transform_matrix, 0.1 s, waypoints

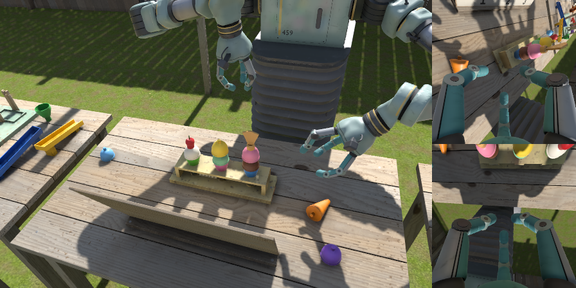R 400 -108 272, -9 11 -99, -45 -89 -6, 32, tips 0 -24 146, 21 12 147, -21 12 147. L 519 128 160, 17 -69 -70, 17 -68 72, 63, tips 0 39 146, 34 -20 147, -34 -20 147. Base. Camera 1128 149 732, -68 -33 -66, -37 93 -8
right matrix: 0.890 -0.448 -0.087 0.400 -0.438 -0.892 0.115 -0.108 -0.129 -0.064 -0.990 0.272; gripper: 0.032; thumb: 0.000 -0.024 0.146; index: 0.021 0.012 0.147; middle: -0.021 0.012 0.147
left matrix: 0.970 0.168 0.174 0.519 0.242 -0.679 -0.694 0.128 0.002 0.715 -0.699 0.160; gripper: 0.063; thumb: 0.000 0.039 0.146; index: 0.034 -0.020 0.147; middle: -0.034 -0.020 0.147
base: 0.000 0.000 0.000

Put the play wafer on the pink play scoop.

done
